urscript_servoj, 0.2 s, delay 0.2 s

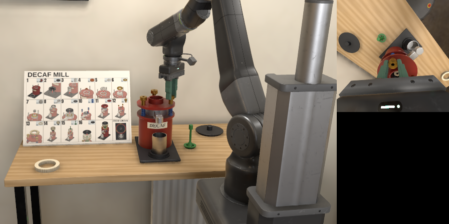R joints -23 34 81 0 66 155, 550 140 218, 0 0 -100, -74 67 0, 24. Torso joints 491. Base. Camera -926 435 652, 93 -18 -32, -18 -98 3
servoj([-0.4047, 0.5896, 1.4071, 0.0012, 1.1470, 2.7109])
rq_move(198)
set_torso([0.491])
set_base([0.000, 0.000, 0.0000])

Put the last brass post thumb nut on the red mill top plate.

servoj([-0.4080, 0.5883, 1.4088, -0.0052, 1.1444, 2.5758])
rq_move(171)
set_base([0.000, 0.000, -0.0005])
